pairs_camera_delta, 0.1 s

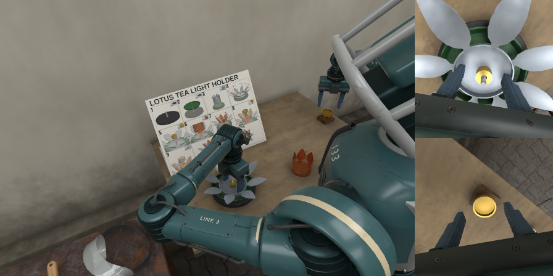R 516 -143 1058, 10 76 64, 95 12 -30, 65. L 86 154 853, 10 77 64, 62 45 -64, 62. Base. Camera 1571, -11 -76 -64

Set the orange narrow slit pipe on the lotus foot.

L: position x=+0 y=-16 z=-12 | base forward=+0 left=+0 turn_left=+0.0
